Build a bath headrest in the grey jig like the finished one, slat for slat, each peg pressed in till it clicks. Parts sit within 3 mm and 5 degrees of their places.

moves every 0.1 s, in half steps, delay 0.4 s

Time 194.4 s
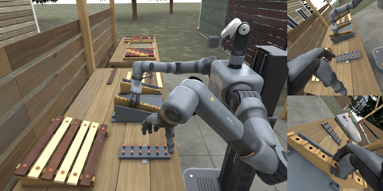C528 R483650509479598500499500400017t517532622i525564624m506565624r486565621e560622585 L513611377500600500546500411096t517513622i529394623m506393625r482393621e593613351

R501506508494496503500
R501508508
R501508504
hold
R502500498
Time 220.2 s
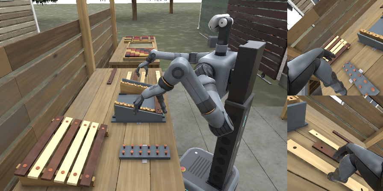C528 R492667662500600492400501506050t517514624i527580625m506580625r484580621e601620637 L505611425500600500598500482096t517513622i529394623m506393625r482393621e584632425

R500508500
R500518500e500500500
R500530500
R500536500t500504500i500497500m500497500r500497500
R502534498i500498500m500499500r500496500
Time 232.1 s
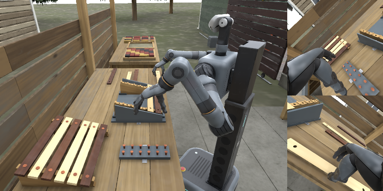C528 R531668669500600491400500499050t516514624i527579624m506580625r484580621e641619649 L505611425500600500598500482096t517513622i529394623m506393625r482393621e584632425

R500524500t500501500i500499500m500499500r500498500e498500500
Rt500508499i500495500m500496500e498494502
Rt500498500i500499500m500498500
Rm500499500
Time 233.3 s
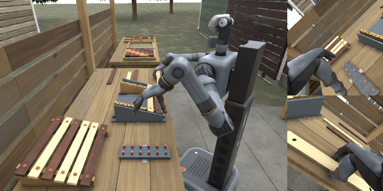C528 R531676669500600492400500500039t517518623i526575624m506572624r485571621e640621649 L505611425500600500598500482096t517513622i529394623m506393625r482393621e584632425

Rt500513498i500494499m500498499r500498499
Rt501521496i499490498m500496499r500497499
Rt501522495i499490498m500494498r500496499
R498502500t501521495i499490498m500491498r500496499
hold
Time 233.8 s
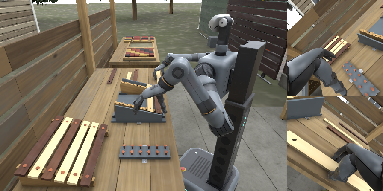C528 R531676669500600492400500500037t517518623i526574624m506570624r485570621e640621649 L505611425500600500598500482096t517513622i529394623m506393625r482393621e584632425

Rt501521495
hold
R500492500
R500476500
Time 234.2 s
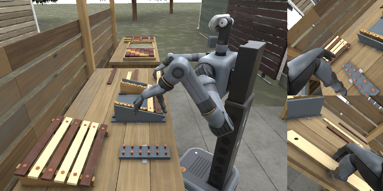C528 R531676669500600492400500500033t517521623i526571624m506570624r485569621e640621649 L505611425500600500598500482096t517513622i529394623m506393625r482393621e584632425

R497448492
R493418481
R489400465
R487400449
R484412436
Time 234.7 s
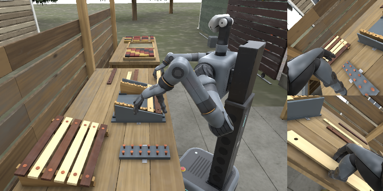C528 R531673669501600492400501500033t517521623i526570624m506570624r485569621e641619649 L505611425500600500598500482096t517513622i529394623m506393625r482393621e584632425

R478426422
R474448409
R473470401
R472488395498500502500
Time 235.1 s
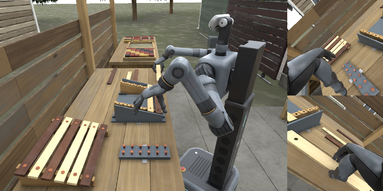C528 R528652660500600492400500500033t517521623i526570624m506570624r485569621e640612651 L505611425500600500598500482096t517513622i529394623m506393625r482393621e584632425

R470496393e467506496
R472500393
R472498393
R472500391500500502500
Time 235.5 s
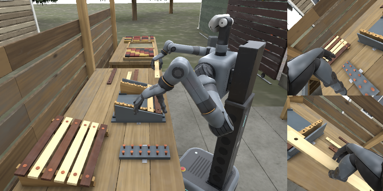C528 R523643640500600492400500500033t517521623i526570624m506570624r485569621e635612651 L505611425500600500598500482096t517513622i529394623m506393625r482393621e584632425

R470500393
R472500393
R472500395
R472498395500500502500
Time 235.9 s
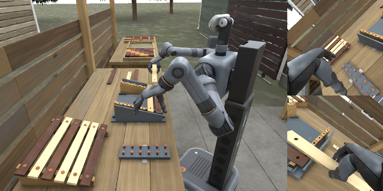C528 R516642617499600492400499500033t517521623i526570624m506570624r485569621e624614649 L505611425500600500598500482096t517513622i529394623m506393625r482393621e584632425

R472498393
R472500393498500502500e430500459
R472500393
R472496395500500502500
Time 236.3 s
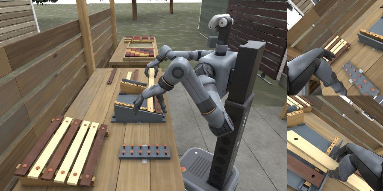C528 R509643593498600492400498501033t517521623i526570624m506570624r485569621e609617643 L505611425500600500598500482096t517513622i529394623m506393625r482393621e584632425

R472492395
R473498405
R480512420
R487526449
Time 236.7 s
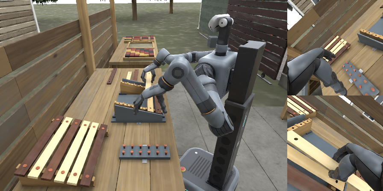C528 R503643569497600492400497501033t517521623i526570624m506570624r485569621e593616632 L505611425500600500598500482096t517513622i529394623m506393625r482393621e584632425

R495536476
R499530496
hold
hold
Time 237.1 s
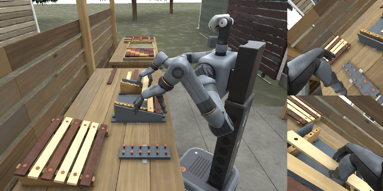C528 R498644550497600493400497501033t517521623i526570624m506570624r485569621e583617621 L505611424500600500598500482096t517513622i529394623m506393625r482393621e584632425

L500500500
R500500500
R500500500
L502500500
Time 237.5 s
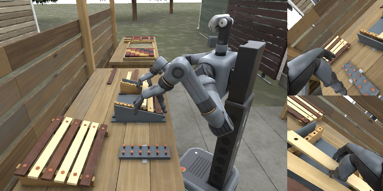C528 R497649549497600492400497501033t517521623i526570624m506570624r485569621e583619620 L505611425500600500598500482096t517513622i529394623m506393625r482393621e584632425

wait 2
R496510501500498500500e500496502
R492522501500494500500
R492526501
R492526501500498500500
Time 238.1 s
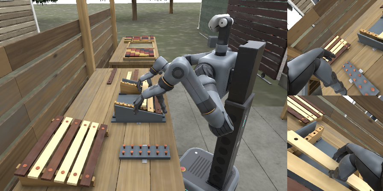C528 R497649548497600492400497501033t517521623i526570624m506570624r485569621e583619620 L505611425500600500598500482096t517513622i529394623m506393625r482393621e584632425

R494520501
R496514501
R496504501
R494500501
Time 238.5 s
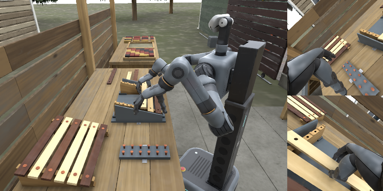C528 R495654549497600492400497498033t517521623i526570624m506570624r485569621e583620620 L505611425500600500598500482096t517513622i529394623m506393625r482393621e584632425

R496498501
hold
hold
Rt501517496i500494499m500494498r500498500
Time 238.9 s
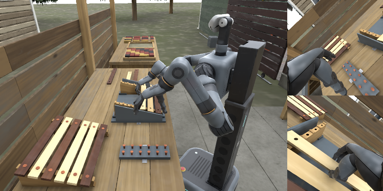C528 R495656549497600492400497498033t517521623i526570624m506570624r485569621e583620619 L505611425500600500598500482096t517513622i529394623m506393625r482393621e584632425

Rt500506499i500498499m500498499r500499500
Rt500499500i500501500m500501500r500501500
Rt500499500i500501500
Rt500499500i500502500m500502500r500502500
Rt500499500i500503500m500503500r500503500
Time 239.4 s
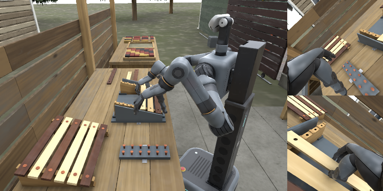C528 R494656549497600492400497498034t517520623i526570624m506569624r485569621e583620619 L506611425500600500598500482096t517513622i529394623m506393625r482393621e584632425

Rt500498500m500504500r500504500
Rt500498500
Rt500499500i500502500m500503500r500504500
Rt500501500
R500498500i500502501m500502500
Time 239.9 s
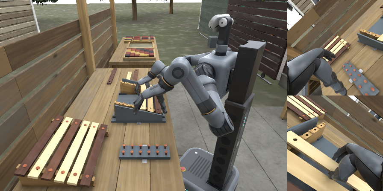C528 R494656549497600492400497498040t517517624i526573624m506572624r485572621e583620619 L505611425500600500598500482096t517513622i529394623m506393625r482393621e584632425

R500484500
R500464500
R502434500
R500406500
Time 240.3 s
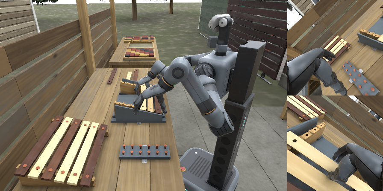C528 R494656549497600492400497498043t517516624i526575624m506576624r485576621e583620619 L505611425500600500598500482096t517513622i529394623m506393625r482393621e584632425

R500398500e486448500
R500402500e486446498
R500422500
R500452500
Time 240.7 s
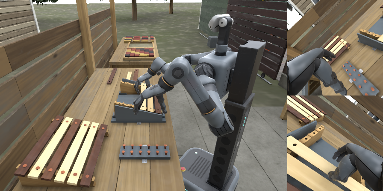C528 R494645549497600492400497498043t517517624i526576625m506577624r485576621e581615619 L505611425500600500598500482096t517513622i529394623m506393625r482393621e584632425

R500476500
hold
hold
hold
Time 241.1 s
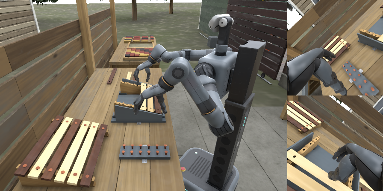C528 R494627548497600492400497498043t517517624i526576625m506577624r485576621e579606619 L505611424500600500598500482096t517513622i529394623m506393625r482393621e584632425

hold
B500500499
B500500494
B500500485
B500500473
R501498504 L499498504 B500500463
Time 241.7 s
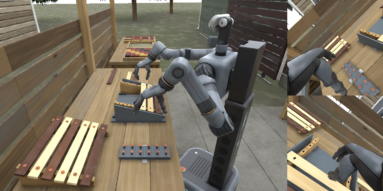C528 R494625548497600492400497498043t517517624i526576625m506577624r485576621e579605619 L505611425500600500598500482096t517513622i529394623m506393625r482393621e584632425

B500500454
R501500504 B500500446
L500500502 B500500438
B500500433
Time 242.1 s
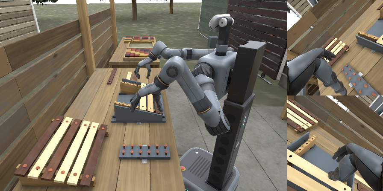C528 R496625557496600493400497505043t517517624i526576625m506577624r485576621e586605621 L499611433500600501597500475096t517513622i529394623m506393625r482393621e577632428

B500500428
B500500424
R502500502 B500500421
B500500419
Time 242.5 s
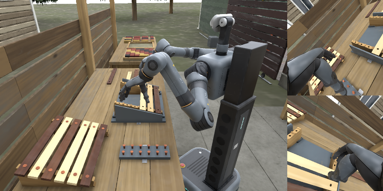C528 R504625580495600493403497523043t517517624i526576625m506577624r485576621e604605626 L484611457500600501591500458096t517513622i529394623m506393625r482393621e561632438

B499500420
B499500423
B500500427
R500498498 B500500430
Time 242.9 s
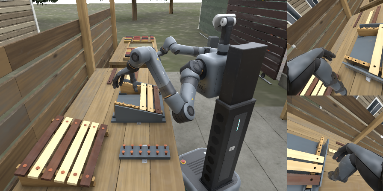C528 R521625606494600494411497545043t517517624i526576625m506577624r485576621e629606628 L472611491500600500578500438096t517513622i529394623m506393625r482393621e542632454

B500500436
B500500444
B500500453
B500500463
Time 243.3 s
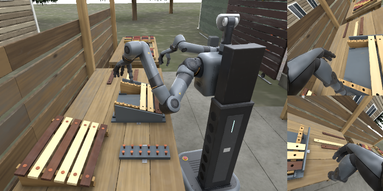C528 R542625626492600496423497564043t517517624i526576625m506577624r485576621e652606623 L469611525500600500562500422096t517513622i529394623m506393625r482393621e529632474

R498500496 B500500472
L498500498 B500500483
R498500498 L498500496 B500500493
L499500496 B506500499
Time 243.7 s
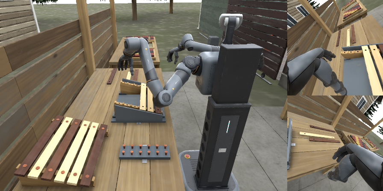C528 R559625637492600497434497575043t517517624i526576625m506577624r485576621e667606618 L471611548500600500550500413096t517513622i529394623m506393625r482393621e522632488

B518500501
B532500501
B544500502
B553500502
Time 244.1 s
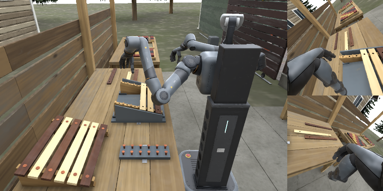C528 R562624639492600498436497577043t517517624i526576625m506577624r485576621e669606617 L472611553500600500547500412096t517513622i529394623m506393625r482393621e521632492

B558500502
B560500502
B560500502
B555500501
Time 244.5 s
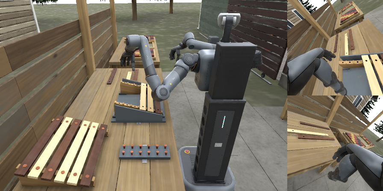C528 R562625661492600498436497577043t517517624i526576625m506577624r485576621e670605635 L473611575500600500547500412096t517513622i529394623m506393625r482393621e522632510

B547500501
B537500500
B524500500
B511500500
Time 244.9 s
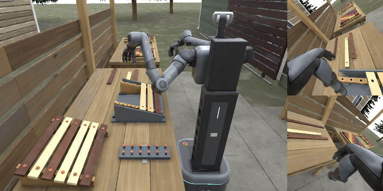C528 R563625683492600497436497577043t517517624i526576625m506577624r485576621e670606661 L473611597500600500547500412096t517513622i529394623m506393625r482393621e523632535

B502500503
B499500507
B500500514
B501500520
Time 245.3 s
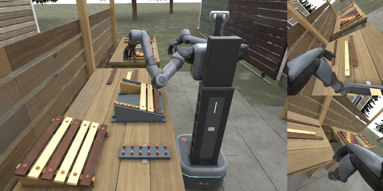C528 R563625695492600497436497576043t517517624i526576625m506577624r485576621e670606672 L473611609500600500547500412096t517513622i529394623m506393625r482393621e523632547

R499502504 L500500502 B501500527
R498500500 B502500532
R499498496502498500500 B502500538
R500498498 B502500543
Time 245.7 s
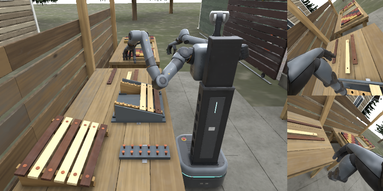C528 R558625692492600497433497574043t517517624i526576625m506577624r485576621e667606674 L472611602500600500551500414096t517513622i529394623m506393625r482393621e524632543

R500500500500500500500 L500500498 B502500549
B503500554
B503500559
B503500563
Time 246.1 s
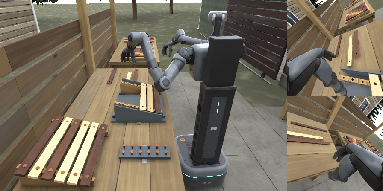C528 R546625684493600497424496565043t517517624i526576625m506577624r485576621e656605679 L471611585500600500560500420096t517513622i529394623m506393625r482393621e529632533

R500500498 B503500567
B504500571
B504500575
B504500577
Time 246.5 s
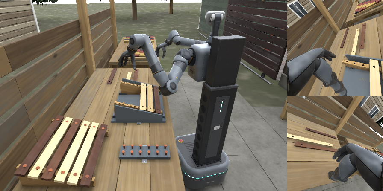C528 R528625671493600495414497551043t517517624i526576625m506577624r485576621e638605685 L472611560500600500573500432096t517513622i529394623m506393625r482393621e539632518

B504500580
R500498498 L502500498 B504500583
B504500584
L502500500500498500500 B504501586
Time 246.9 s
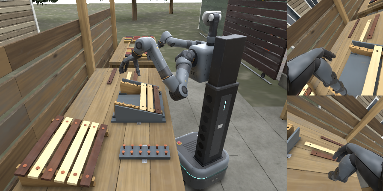C528 R510625649494600494405497531043t517517624i526576625m506577624r485576621e614605687 L479611529500600500586500449096t517513622i529394623m506393625r482393621e554632503

B504501586
L500498500 B504501586
B504501585
B504501585
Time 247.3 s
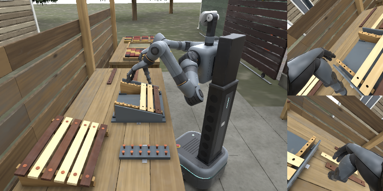C528 R496625620496600493400497506043t517517624i526576625m506577624r485576621e587605683 L497611496500600501596500473096t517513622i529394623m506393625r482393621e575632490

B504501584
B504501582
B504501580
B504500578
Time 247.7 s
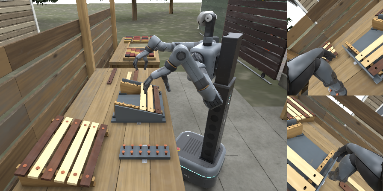C528 R490625588498600492402497481043t517517624i526576625m506577624r485576621e561605671 L522611468500600501600500499096t517513622i529394623m506393625r482393621e600632482

B504500575
R500500502 B503500571
B503500567
L500500502 B503500563
